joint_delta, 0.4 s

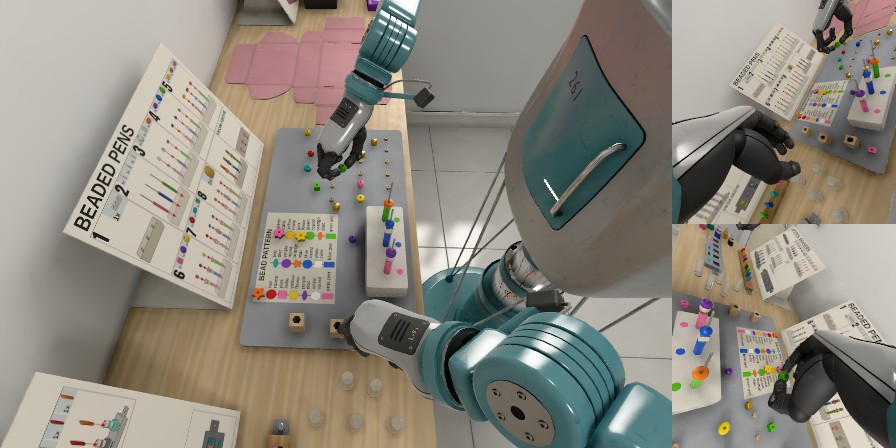R joints 74 37 -88 114 47 -57 41, 448 -49 150, 1 0 -100, 72 69 1, 4, tips 18 32 106, 18 59 108, 6 43 70. L joints 95 84 -102 133 66 -47 27, 392 280 212, 0 0 -100, -86 50 0, 20, tips 15 -29 125, 24 -64 125, 7 -65 126. Torso joints 360. Base. Camera 438 398 660, 2 -55 -84, -100 -3 -1

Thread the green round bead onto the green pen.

R504459500655430339681499t500501499i500498499m500500500 L502500501501502498500500t500500500i500499500m500500500 T499
